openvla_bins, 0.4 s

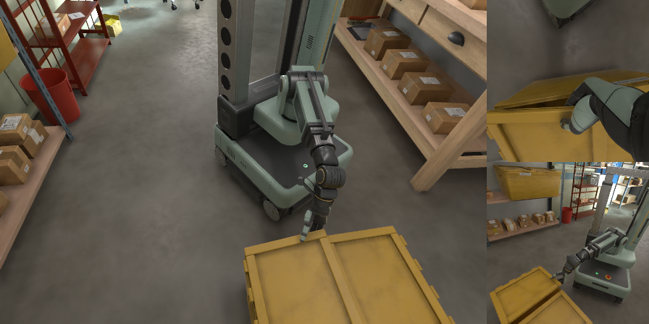R 201 258 917, -45 87 -20, 31 37 88, 13, tips 15 32 124, 20 59 125, 4 60 125, -12 59 122. Camera 1179, 5 -67 -74

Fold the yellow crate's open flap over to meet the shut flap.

128 133 133 131 122 133 1 128 127 128 128 128 128 128 128 128 128 128 128
